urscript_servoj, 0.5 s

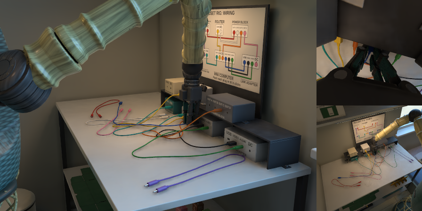R joints 139 43 10 101 -54 -49 62, 717 -474 46, 0 1 -100, -69 -73 0, 15. Torso joints 559. Camera -560 -874 464, 89 38 -26, 39 -92 -1
servoj([2.4263, 0.7441, 0.1710, 1.7548, -0.9379, -0.8638, 1.0844])
rq_move(221)
set_torso([0.559])

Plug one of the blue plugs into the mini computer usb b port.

servoj([2.4272, 0.7430, 0.1705, 1.7572, -0.9380, -0.8625, 1.0863])
rq_move(198)
